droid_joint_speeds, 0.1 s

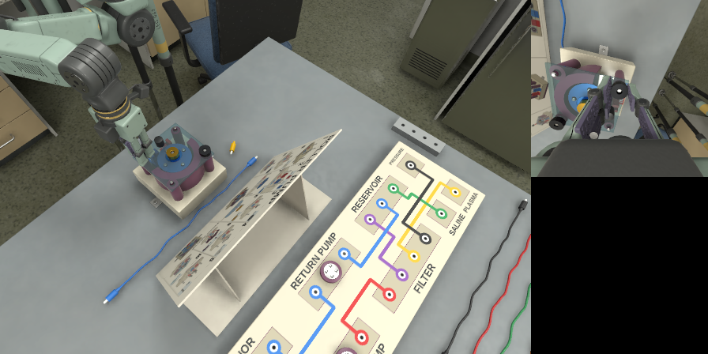R joints 89 112 -70 100 -64 104 -87, 603 -254 140, 0 0 -100, -97 -26 0, 25. Torso joints 601. Base. Camera 1075 -373 783, -30 37 -88, 74 67 3

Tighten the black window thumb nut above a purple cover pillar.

[0.00, -0.01, -0.02, 0.02, -0.01, -0.02, 2.05, 1.00, 0.013, 0.000, 0.000, 0.00]
